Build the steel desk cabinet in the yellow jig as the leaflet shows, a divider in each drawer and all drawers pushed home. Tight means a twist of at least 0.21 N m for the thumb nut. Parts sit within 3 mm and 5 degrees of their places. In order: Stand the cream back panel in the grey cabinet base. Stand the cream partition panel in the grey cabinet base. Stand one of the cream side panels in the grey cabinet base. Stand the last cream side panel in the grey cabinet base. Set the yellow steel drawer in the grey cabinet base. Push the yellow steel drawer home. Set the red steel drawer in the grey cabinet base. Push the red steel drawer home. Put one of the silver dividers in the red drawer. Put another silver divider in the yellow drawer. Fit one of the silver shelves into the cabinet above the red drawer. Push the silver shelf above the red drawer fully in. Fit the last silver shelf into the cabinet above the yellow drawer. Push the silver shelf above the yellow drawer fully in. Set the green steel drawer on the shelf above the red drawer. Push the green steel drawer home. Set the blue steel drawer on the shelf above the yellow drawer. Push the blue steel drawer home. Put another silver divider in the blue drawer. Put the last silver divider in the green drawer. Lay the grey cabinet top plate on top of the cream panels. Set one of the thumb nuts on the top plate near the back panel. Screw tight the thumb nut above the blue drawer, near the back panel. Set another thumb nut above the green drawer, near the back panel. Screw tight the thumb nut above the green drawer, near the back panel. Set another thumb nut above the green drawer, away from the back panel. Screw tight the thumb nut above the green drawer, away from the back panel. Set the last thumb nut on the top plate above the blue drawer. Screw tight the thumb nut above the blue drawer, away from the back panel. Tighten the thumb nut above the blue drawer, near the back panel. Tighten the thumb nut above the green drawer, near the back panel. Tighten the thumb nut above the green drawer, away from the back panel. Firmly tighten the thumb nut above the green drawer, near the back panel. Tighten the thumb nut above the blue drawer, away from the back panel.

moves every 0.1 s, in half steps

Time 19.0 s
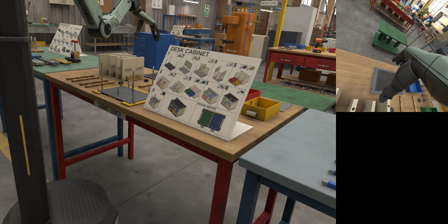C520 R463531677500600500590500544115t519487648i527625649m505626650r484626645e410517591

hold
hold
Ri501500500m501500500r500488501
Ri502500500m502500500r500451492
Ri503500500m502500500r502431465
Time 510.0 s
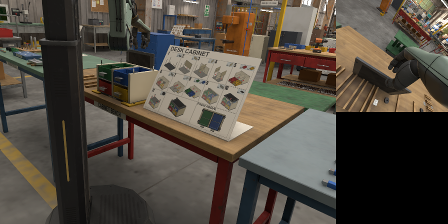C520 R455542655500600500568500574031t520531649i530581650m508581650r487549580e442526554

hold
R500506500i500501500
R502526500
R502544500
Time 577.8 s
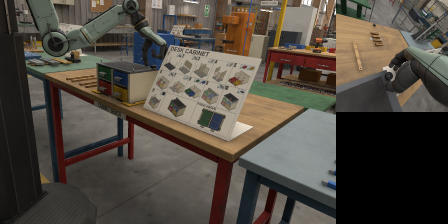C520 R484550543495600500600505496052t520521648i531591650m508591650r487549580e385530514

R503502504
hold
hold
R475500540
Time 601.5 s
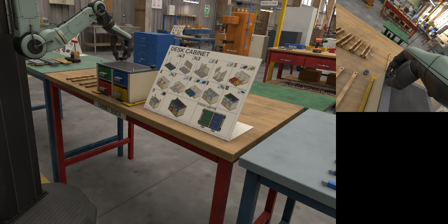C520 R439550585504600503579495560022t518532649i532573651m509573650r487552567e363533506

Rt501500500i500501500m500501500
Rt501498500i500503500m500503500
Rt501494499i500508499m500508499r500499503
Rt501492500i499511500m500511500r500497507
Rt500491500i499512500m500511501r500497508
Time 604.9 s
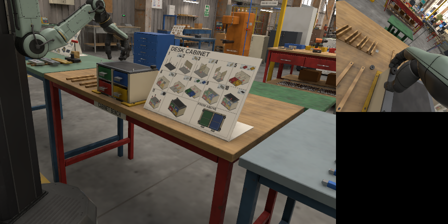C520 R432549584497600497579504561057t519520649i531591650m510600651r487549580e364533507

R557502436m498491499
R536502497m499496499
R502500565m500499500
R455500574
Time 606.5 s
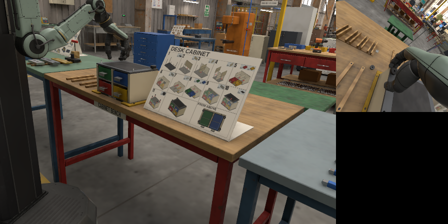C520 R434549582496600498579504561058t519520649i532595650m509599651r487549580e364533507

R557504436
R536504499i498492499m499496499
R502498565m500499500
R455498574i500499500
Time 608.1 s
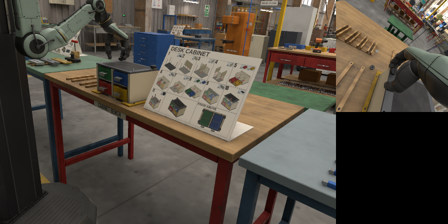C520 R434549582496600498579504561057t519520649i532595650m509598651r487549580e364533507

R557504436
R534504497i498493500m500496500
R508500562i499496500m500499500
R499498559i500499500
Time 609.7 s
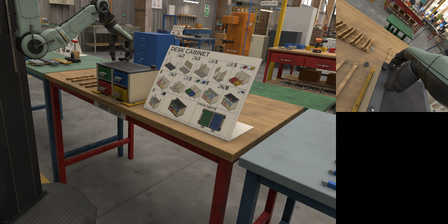C520 R439550577496600498579505561054t519520649i532594650m508592650r487549580e364533507

R502500565
R453498574
R425500545m501501500
R461500489
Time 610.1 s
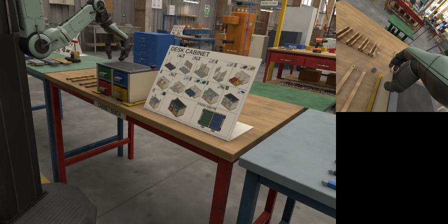C520 R430550589496600496579505561052t519520649i531591650m508591650r487549580e366533509

R517498442
R551500425
R559504436m498491499
R536504497i497493499
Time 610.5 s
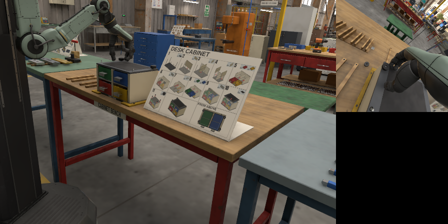C520 R440550577495600498579505561053t519520649i531593650m508592650r487549580e364533507

R502500563m499499500
R455498574
R427498545
R461498489
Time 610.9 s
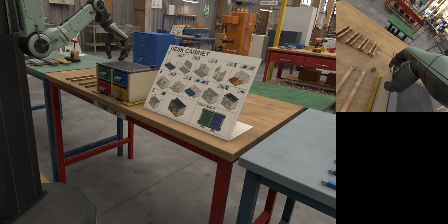C520 R430550589496600496579505561052t519520649i530591650m508591650r487549580e366533510

R517498442i500501500
R551500425
R556504434
R534504497i498493500m500496499
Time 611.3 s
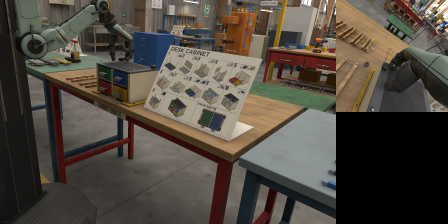C520 R440550576495600498579505561053t519520649i531593650m508592650r487549580e364533507

R502500565m500499500
R457498574i500499500
R427500545m500501500
R461500489
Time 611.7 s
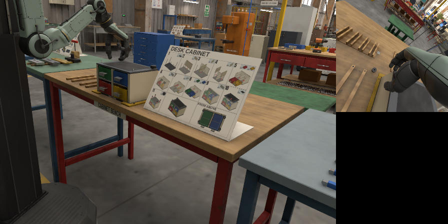C520 R430550589496600496579505561052t519520649i530591650m508591650r487549580e366533510

R517498442
R551500425
R558502434m498491499
R538502495
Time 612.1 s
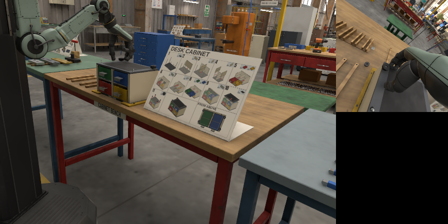C520 R440550577495600497579505561053t519520649i531593650m508591650r487549580e364533507

R504500562i499496500m500499500
R457498574i500499500
R427500545
R461500489
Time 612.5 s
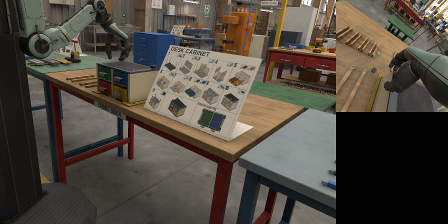C520 R430550589496600496579505561052t519520649i531591650m508591650r487549580e366533510

R517498442i500501500
R550500423
R558502434
R536502497i498494500
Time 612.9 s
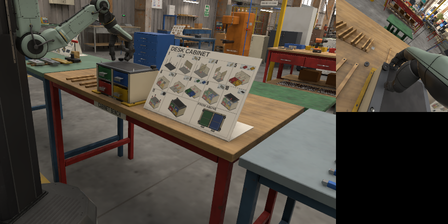C520 R440550577495600498579505561053t519520649i531593650m508592650r487549580e364533507

R502500565i499496500
R455500574i500499500
R427500545
R463498489
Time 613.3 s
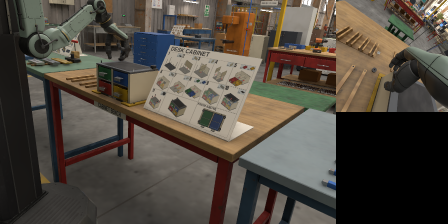C520 R430550589496600496579505561052t519520649i531591650m508591650r487549580e366533510

R517498442
R551500425
R558502434
R536502497
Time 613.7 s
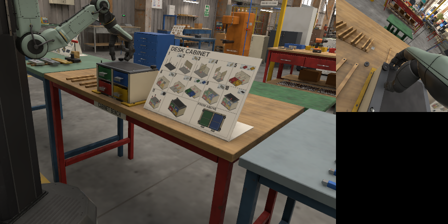C520 R439550577496600497579505561054t519520649i531594650m508592650r487549580e364533507

R502500565i499497500
R455500574
R427500545
R463498489
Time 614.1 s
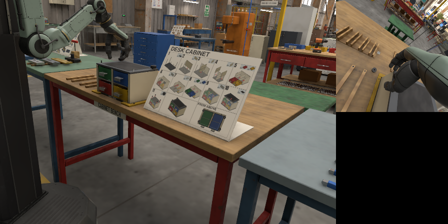C520 R430550589496600496579505561052t519520649i531591650m508591650r487549580e366533510

R517498442
R550500423
R558502432
R542502477
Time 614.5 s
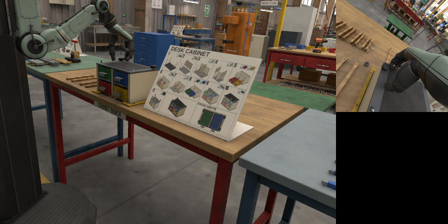C520 R440550576495600498579505561053t519520649i531593650m508592650r487549580e364533506

R518500529
R495500550
R483500546
R487500525
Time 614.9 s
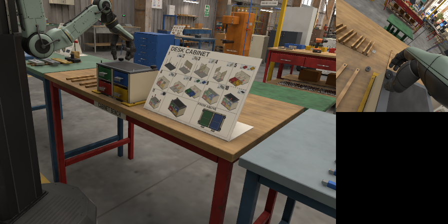C520 R439550585496600497579505561052t519520649i531592650m508592650r487549580e368533511

hold
hold
R500498498
hold
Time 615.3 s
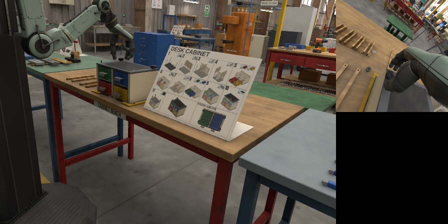C520 R439550585496600497579505561052t519520649i531591650m508591650r487549580e368533511

hold
hold
hold
hold
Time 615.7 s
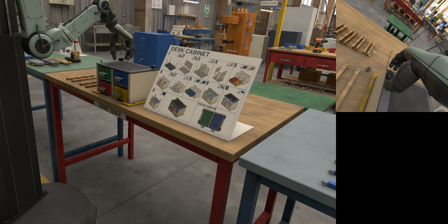C520 R439550585496600497579505561052t519520649i531591650m508591650r487549580e368533511

hold
hold
R500506498506500491500t500504500i500496500m500497500
R497510494513500483500t500505500i500494500m500495500
R495506493510500488500t500505500i500494500m500495500
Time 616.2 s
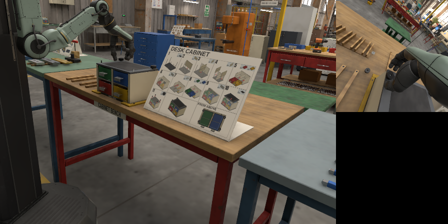C520 R439551585502600502579497561046t519523649i531588650m508589650r487549580e363533506

Rt500505500i500494500m500495500
Rt500504500i500494500m500495500
Rt500504500i500494500m500495500
Rt500505500i500494500m500495500
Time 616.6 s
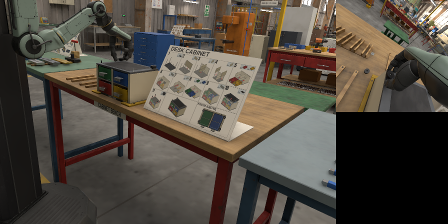C520 R438551585504600503579495561035t519527649i531580650m508582650r487549580e362533505

Rt500506500i500494500m500495500
Rt500506500i500494500m500495500
Rt500506500i500498500m500495500
Rt500506499i500499499m500495500
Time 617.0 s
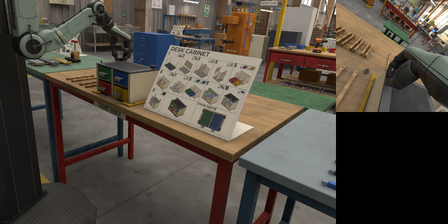C520 R438551585504600503579495561023t519533649i531575651m508576650r487549580e362533505

Rt500506499m500495500
Rt501508498i499494499m500497499
Rt502523493i498486496m500491495r500500497
Rt504536486i497479493m499484492r500500496
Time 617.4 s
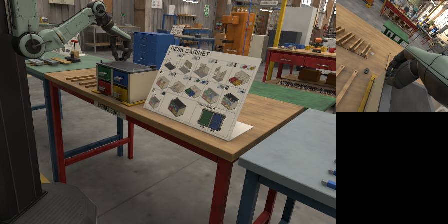C520 R438551585504600503579495561019t519536649i531574650m508574650r487549579e362533505

Rt505540483i497478492m499482491
Ri496478491m499482491r500500497
Rm499482491r500500497
Rr500500497
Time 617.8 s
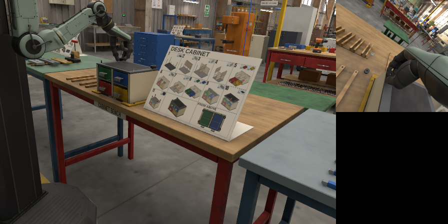C520 R438551584504600503579495561017t519537648i531573650m508573649r487549574e362533505

Rr500501497
R500500500500504500500
R500500500500524500500r500501497
R500500502500546498500
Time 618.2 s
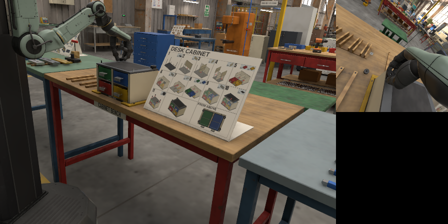C520 R438551585504600503584495554017t518537648i531573650m507573649r487550571e362533505

R500500502500550498500r500501497
R500500500500544500500t510539483
R502500498500534500500
R502500498500524500500
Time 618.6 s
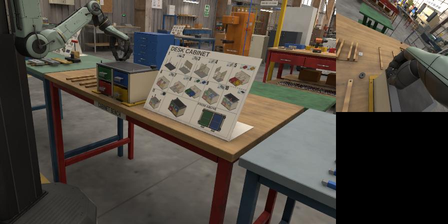C520 R438551585505600502597495524016t513538648i531572650m507573649r487551568e364533508

R502498498500514500500t514539483i496480492r500501500
hold
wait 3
Rt507521494i497489497m500490496
R502498500t499500500i500499500m500499500
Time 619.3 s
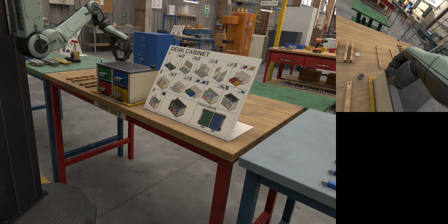C520 R438551585505600501598495518017t514537648i533572650m508573650r487552568e365533509

Rt500499500i500501500m500501500
hold
Rt501501499i500501499m500501499
Rt501500500i500501500
R500498500t501497500i500505500m500505500r500500501
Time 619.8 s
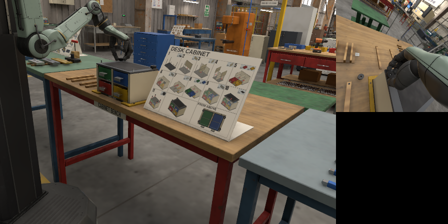C520 R438551585505600501598495518022t514534648i533574650m508575649r487552568e365533509

R500496500t504493500i500510500m500508501r500498505
R500494500t505491500i498512500m500511501r500497508
R500494500t503493500i498509500m500508500r500497508
R500494500r500499506
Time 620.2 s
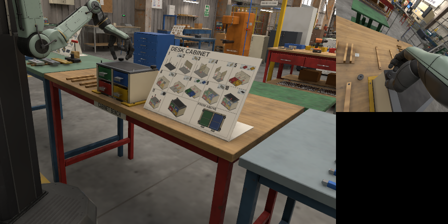C520 R438550585505600501598495518043t518525648i531587650m508587650r487548577e365533509

R500494500t501499500
Rr500500502
hold
Rr500500501
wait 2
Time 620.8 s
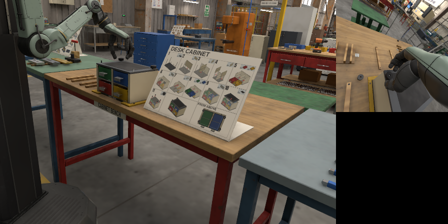C520 R438549585505600501598495518044t519525648i531588650m508588650r487548580e365533510

R500502500500482500500t500503500i500497500m501497500
R500504500500464500500i500498500m500499500
R500506498500460500500t501515497i499492498m500493498r500500498
R500506498500460500500t500501500i500498500m500498500r500500501
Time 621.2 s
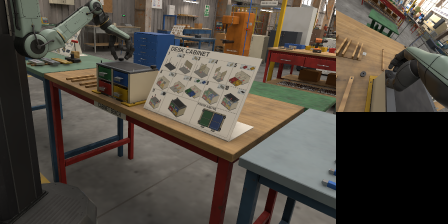C520 R438550585505600502591495542030t520534647i530582649m508583649r487548579e363533507

R500506498500460500500t500503500i500498500m500498500r500500499
R502506500502462500500t501511498i499494499m500494499r500501497
R502502500502478500500t502526493i498486497m500487496r500500496
Rt504534487i498482495m499483494r500500496
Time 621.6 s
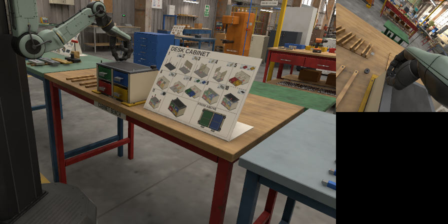C520 R438551584504600503579495561019t521538647i530577648m508575647r487549576e362533504

Rt503532487r500500497
R505500503500500500500t503533486i498483495m499487495r500500497
Rt503533486i498482494m500487495r500501497
Rr500501497
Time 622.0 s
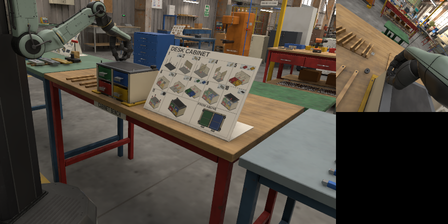C520 R438551584504600503579495561018t521538647i530576649m507574647r487549572e362533505

Rt503534485i498483494r500501497
hold
R502500502500506500500r500501498
R503500504500526500500
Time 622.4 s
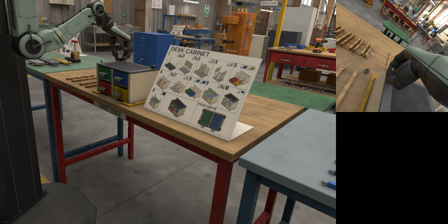C520 R438551584504600503582495558018t520539647i530576649m508574648r487551569e362533505

R503500504500546500500r500501498
R503500504500550500500
R504500501500546498500
R504500499500536498500
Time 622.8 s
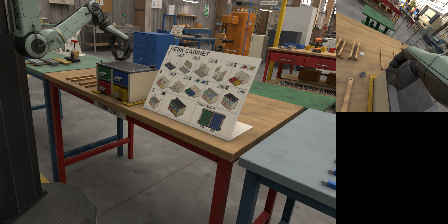C520 R438551585505600501596495528017t514539647i530574648m508576648r487551567e364533507

R504500499500528500500t511534486i498486495m499484494
R504500499500516500500
hold
Rt513534486i497486495m499484493
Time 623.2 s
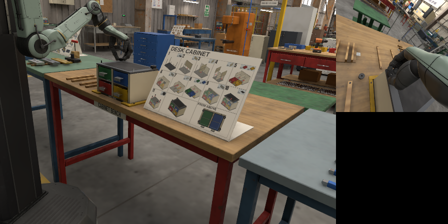C520 R438551585505600501598495520017t514539647i531573648m508576648r487551567e365533509

hold
Rt514534485
hold
hold
